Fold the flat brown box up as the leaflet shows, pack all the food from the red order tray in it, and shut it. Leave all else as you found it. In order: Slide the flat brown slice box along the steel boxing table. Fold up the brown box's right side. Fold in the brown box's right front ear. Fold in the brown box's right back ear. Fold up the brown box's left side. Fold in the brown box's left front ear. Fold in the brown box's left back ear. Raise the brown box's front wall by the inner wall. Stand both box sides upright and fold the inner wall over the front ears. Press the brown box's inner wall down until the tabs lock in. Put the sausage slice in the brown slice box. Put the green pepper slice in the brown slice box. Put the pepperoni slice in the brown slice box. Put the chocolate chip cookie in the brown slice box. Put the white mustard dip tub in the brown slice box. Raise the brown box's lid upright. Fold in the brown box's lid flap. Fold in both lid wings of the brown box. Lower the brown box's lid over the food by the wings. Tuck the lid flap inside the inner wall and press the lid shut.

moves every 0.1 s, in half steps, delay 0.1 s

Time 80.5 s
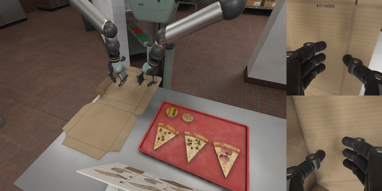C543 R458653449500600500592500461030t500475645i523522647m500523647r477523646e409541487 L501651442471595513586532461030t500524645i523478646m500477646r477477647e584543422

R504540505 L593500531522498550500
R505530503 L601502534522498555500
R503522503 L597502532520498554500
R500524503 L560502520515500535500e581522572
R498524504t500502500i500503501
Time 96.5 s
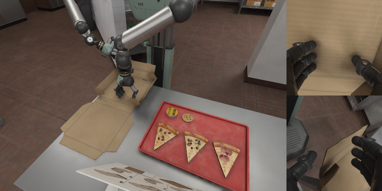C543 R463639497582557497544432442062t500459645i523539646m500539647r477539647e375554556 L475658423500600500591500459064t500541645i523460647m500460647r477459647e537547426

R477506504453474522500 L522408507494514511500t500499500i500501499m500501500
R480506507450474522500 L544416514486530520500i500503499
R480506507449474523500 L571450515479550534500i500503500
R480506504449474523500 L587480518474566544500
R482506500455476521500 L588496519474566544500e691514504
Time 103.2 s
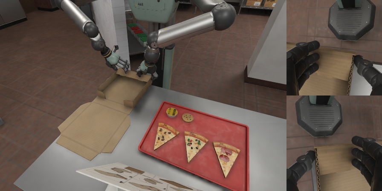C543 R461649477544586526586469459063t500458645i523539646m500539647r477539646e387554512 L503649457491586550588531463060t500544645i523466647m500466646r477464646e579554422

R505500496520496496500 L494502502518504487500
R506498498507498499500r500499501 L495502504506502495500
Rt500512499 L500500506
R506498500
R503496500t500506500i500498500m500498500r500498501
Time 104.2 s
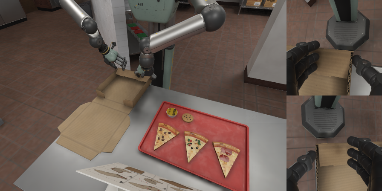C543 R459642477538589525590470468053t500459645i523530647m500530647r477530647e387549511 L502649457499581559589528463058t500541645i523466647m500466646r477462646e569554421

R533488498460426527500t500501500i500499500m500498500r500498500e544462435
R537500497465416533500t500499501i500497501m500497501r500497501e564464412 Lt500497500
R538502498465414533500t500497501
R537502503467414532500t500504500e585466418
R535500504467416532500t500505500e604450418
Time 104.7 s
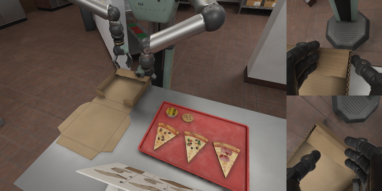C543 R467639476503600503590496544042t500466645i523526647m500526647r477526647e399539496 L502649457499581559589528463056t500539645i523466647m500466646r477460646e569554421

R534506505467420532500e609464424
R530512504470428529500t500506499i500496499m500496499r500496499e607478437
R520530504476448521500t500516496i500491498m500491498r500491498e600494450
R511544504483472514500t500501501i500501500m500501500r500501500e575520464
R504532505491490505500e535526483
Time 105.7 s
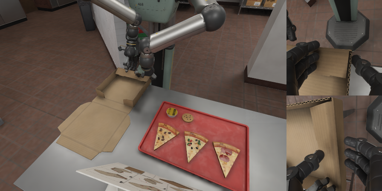C543 R474647476485594469541534585035t500473645i523526646m500526647r477526647e432534475 L502649457499581559589528463057t500540645i523466647m500466646r477460646e569554421

R483512502519498491500
R480512496528498486500
R485508489531498484500
R494502490521498487500
hold
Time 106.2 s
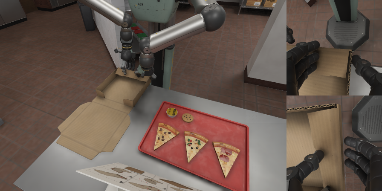C543 R470650474494599489542513590035t500473645i523526646m500526647r477526647e416535482 L502649457499581559589528463057t500540645i523466647m500466646r477461646e569554421

hold
hold
R500504503513500494500i500499500m500499500r500499500
R498506501526500488500i500496500m500496500r500496500
R497508500532500485500t500507498i500497499m500497499r500496499
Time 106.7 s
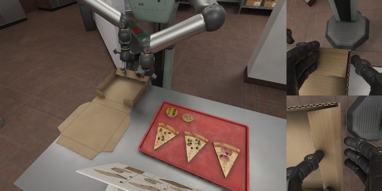C543 R470650474498600497542504591036t500472645i523525646m500526647r477525647e413535484 L502649457499581559589528463056t500539645i523466647m500466646r477463646e569554421

R499510498531500484500m500497499 Lt500502500i500495500m500495500r500497500
R498512501529500485500t500506499i500499500e493514504 Lr500497500
R501514504528500486500r500498500 Lt500503500
R501518504525500489500m500498500 Lt500501500
R501522504522500489500t500502500m500499500
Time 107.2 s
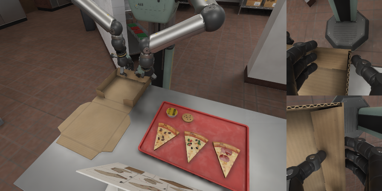C543 R470653474511597523541474588028t500478643i523523646m500523646r477523646e410538486 L502649457499581559589527463062t500541645i523462646m500461646r477462646e568554421

R501516504m500498500r500497499
Rt500499501
hold
hold
R504502502498502501500 L506488495494500500500
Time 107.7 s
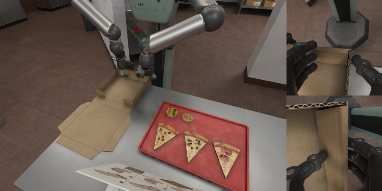C543 R471655474515594530539467586025t500479643i523523646m500522646r477522646e410541486 L502649457499581559589527463062t500541645i523462646m500461646r477461646e568554421

R506502498497504503500 L514478488489500499500
R509500492495504504500 L514478485482502500500
R512500487493504504500t500501500i500497499m500496499r500495499 L510484484474504501500
R514500480493506504500t500503500 L507488481472504501500
R514498477493506504500t500504500i500496499m500495499r500494499 L507492475473504500500
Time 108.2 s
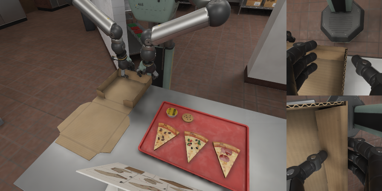C543 R473655472513596525543471586025t500479643i523522646m500522646r477522646e411541485 L505645453500589545588521458062t500541645i523462646m500461646r477461646e572549421

R515498471493508504500t500505499m500495499 L509492468473506500500
R517498467493508504500t500506499i500496500m500494499r500494499 L511492464474506501500e499470498
R521498466493508504500t500508498i500496499m500494498r500494498 L511492464474506501500
R521498466494508505500t500509497i500495499m500494498r500493498 L510494465474506501500
R518498471494508505500t500510497i500495499m500493498 L508496469474506501500
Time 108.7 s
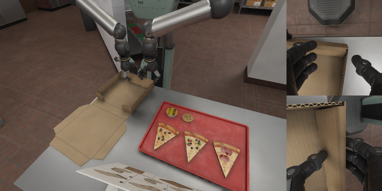C543 R477655463511598518549478584023t500479644i523520646m500520646r477520646e416540482 L507644443501597523586510449062t500541645i523462646m500461646r477461646e573542421

R516496473493508504500t500511497i500495499r500493499 L503492473473506502500
R513498478t500511496i500494498m500493498 L500494484476504503500
R508498482498504501500t500512496i500494498m500492498r500493498 L490496495479502503500
R505498485t500512496i500493498m500492498r500492498 L480500504486502502500
R505498490499502498500t500513496m500492498 L472504511494502500500
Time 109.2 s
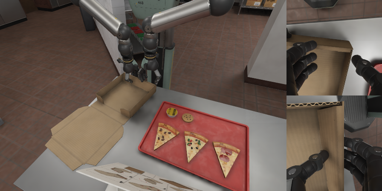C543 R481654456509599514555483582018t500482644i523518646m500518646r477517646e422541479 L507643437500600501583501445062t500541645i523462646m500461646r477461646e572539421

R502498496t500513495i500493498m500492497r500492498 L479504510
R500498500500502500500t500514495i500492498m500491497r500492498 L491500505
Rt500515494i500492498m500490497r500491497
Rt500516494i500492498
Rt500517493i500491498m500490497r500491497
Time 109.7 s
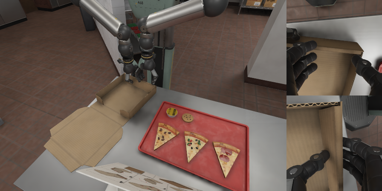C543 R481654455510599514555483581015t500483644i523516646m500516645r477516646e422541478 L503643438500600500583500444062t500541645i523462646m500461646r477461646e567540421

Rt500518492i500491497m500489496r500490497
R498498504
Rt500519491i500490496m500488495r500489496
hold
Rt500521490i500489496m500487495r500488496
hold
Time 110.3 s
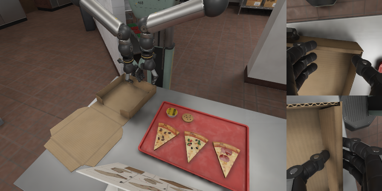C543 R481654455510599514555483581014t500484644i523516646m500515645r477515646e422541478 L503643438500600500583500444062t500541645i523462646m500461646r477461646e567540421

Rt500522489i500488496
L498500507500502500500
R500500503498500501500t500524488m500486495r500487495 L496502511500506500500
R498500504497500503500 L495504512
R498498504495500504500t500525487i500487495m500485494
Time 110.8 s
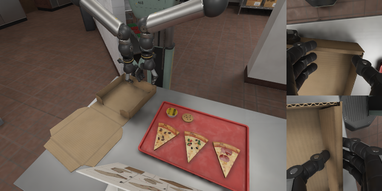C543 R481654455509599514555484582013t500484644i523515646m500515645r477515646e422541479 L503644439500600500582500443062t500541645i523462646m500461646r477461646e566540421

hold
R501498502496500501500t500526487i500486495m500485494r500486495
R501498502494500502500t500527486r500485494
R501498504
R500498503497500503500
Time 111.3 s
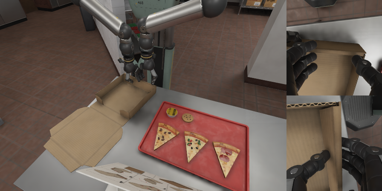C543 R481654455507599509556488582012t500484644i523515646m500515645r477514646e422540478 L503644440500600500581500442062t500541645i523462646m500461646r477461646e566540421

hold
R500498503
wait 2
R500500503502500499500 L500502503
R500500503505500496500 L500506503
R498500501505500496500 L500510503
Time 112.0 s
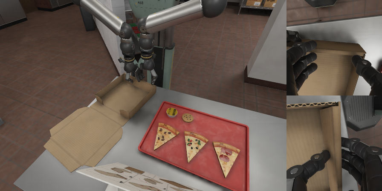C543 R481654455506599509556489582012t500485644i523515646m500515645r477514646e423540478 L503644440500600500581500442062t500541645i523462646m500461646r477461646e566541421

R498500501505500496500 L500514503
R500502500506500498500i500486494m500484493 L500512503
R500502500506500498500 L501514502
L501514502
Lm500499501
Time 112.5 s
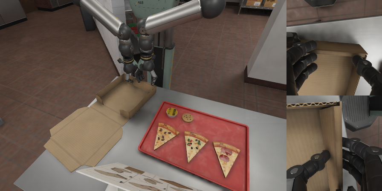C543 R481654455509599513555484582012t500485644i523515646m500515646r477514646e422541478 L502646440500600500581500442063t500541645i523462646m500461646r477461646e565542421

hold
hold
R500502503502500499500t500521490i500488496m500487495r500488496 Lt500498501m500499502
Rt500517493i500491497m500489496r500491497
Rt500514494i500492497m500490496r500492497 L503516503
Rt500512496i500493498m500491497r500493498
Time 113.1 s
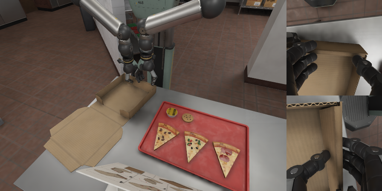C543 R481654455509599514555483582013t500485644i523516646m500515646r477515646e422541479 L502646440500600500581500442062t500542645i523462646m500462646r477461646e565542421

Rt500510496i500494498m500492497r500494498 Lm500498502
Rt500509497i500495498m500493497
Rr500495498 Lt500497500
Rt500508497
Ri500495498
Rt500507498m500494498
Rt500510496i500494498m500492497r500494498 L501516502
R500502503498500501500t500520491i500489496m500487495r500489496 L503502503m500497501
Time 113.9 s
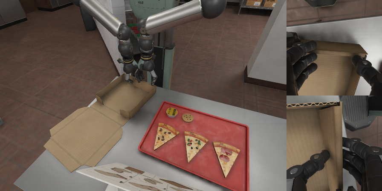C543 R481654455509599514555483582014t500484644i523516646m500515646r477515646e422541479 L503646440500600500581500442062t500541645i523462646m500461647r477461646e565542421

R500500503t500527486i500485494m500483493r500485494 L503490503
R500500503497500503500 L500488503
Ri500484493m500482492r500484493 L500490503t500501500m500501500
R501498504494500502500 Lm500502499
hold
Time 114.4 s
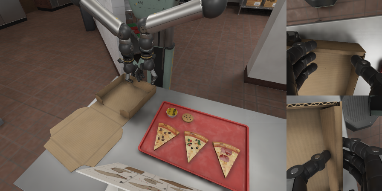C543 R481654455508599512556486582012t500486643i523516646m500515646r477515646e422541479 L503644440500600501581500442063t500539645i523462646m500459648r477461646e566541421

R500498503497500503500
R501498502497500503500
R501498502
hold
hold
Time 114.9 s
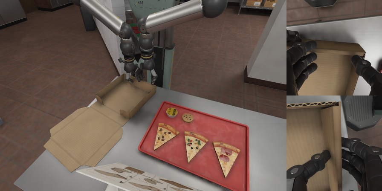C543 R481654455506599509556489582011t500485643i523515645m500515645r477514645e423541478 L503644440500600500581500442061t500540645i523462646m500461647r477461646e566541421

R500500503502500499500 L500504503
R498500501503500497500 L500508503
R498500501505500496500 L500510503
R498500501505500496500 L500512503
R500502503506500498500 L500512503
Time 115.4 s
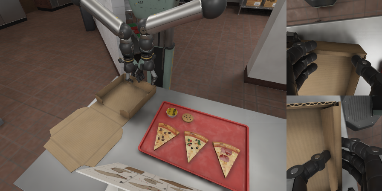C543 R481654455508599511556487582011t500485643i523515645m500514645r477514645e422541479 L503646440500600500581500442061t500540645i523462646m500461646r477461646e566542421

R500502503506500498500 L500514503
L501514502
R500502503503500497500
Lm500498501
hold
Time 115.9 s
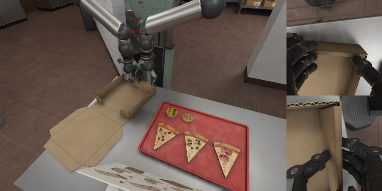C543 R481654455509599513555484582011t500486643i523515645m500514645r477514645e422542479 L502646440500600500581500442062t500541644i523462646m500462646r477461646e565542421

Rt500523488i500486495m500485494r500486495 Lm500498502
Rt500518492i500489496m500488495r500489496 Lt500500501
Rt500514494i500491497m500489496r500491497 L501516502
Rt500512495i500492497m500490496r500492497
Rt500510497i500493498m500491497r500493498 Lt500499501m500497502
Rt500509497i500494498m500492497r500494498
Rt500509497i500495498 L503518500m500496502
R500502503t500508497m500493497r500495498
Rt500508498
Rt500507498i500495499r500495499 Lm500496502
Ri500496499
Rt500510496i500494498m500492497r500494498 L501516502m500495502
R500502503498500501500t500520491i500489495m500487494r500489495 L501504502
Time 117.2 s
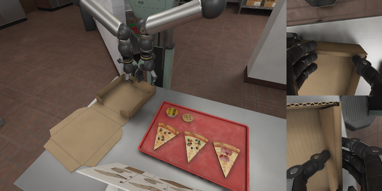C543 R481654455510599514555483582013t500484644i523515646m500515646r477515646e422542479 L503646440500600500581500442061t500541645i523462646m500462647r477461646e565542421

R500500503t500526486i500485493m500483492r500485493 L501490502
R500500503497500503500i500485494 L501488502m500495501
R501498504497500503500m500483493r500485494 L501492504m500500499
R501498504497500503500t500525487i500485494 Lm500503498
R501498504496500501500 Lt500500499
